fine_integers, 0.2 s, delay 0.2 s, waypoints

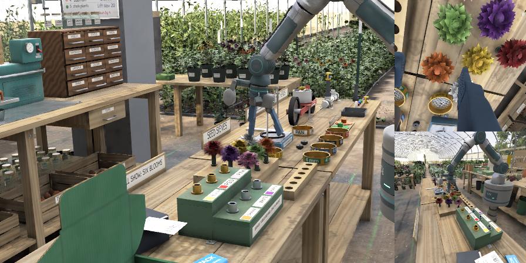R 559 -305 163, 13 -4 -99, 94 -31 13, 90. Base. Camera 642 1566 613, 6 -97 -23, -100 -6 -3
55850,-30517,16279,24566,17783,1202,8955,0,0,0

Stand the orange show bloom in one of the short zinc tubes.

55509,-32770,16171,24992,16940,1124,8955,13,-29,-3
